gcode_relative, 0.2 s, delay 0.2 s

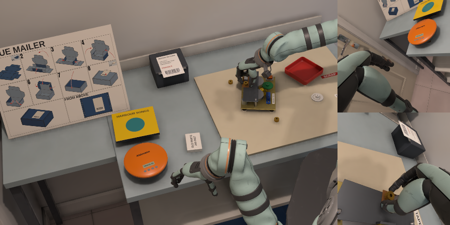R 424 -438 67, -1 1 -100, 99 -15 -1, 10, tips 13 23 105, 13 55 105, 6 37 53. L 391 102 194, 0 0 -100, -100 0 0, 81, tips 13 10 103, 18 -89 104, 3 -89 105. Base. Camera 84 775 1222, 33 -62 -71, -92 -39 -8

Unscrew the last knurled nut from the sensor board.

T1 G91 G1 X-0.1 Y0.5 Z0.6 A0.1 B-0.1 C-0.9 S10.5
T1 M100 (middle) 0.0 -0.8 -0.1
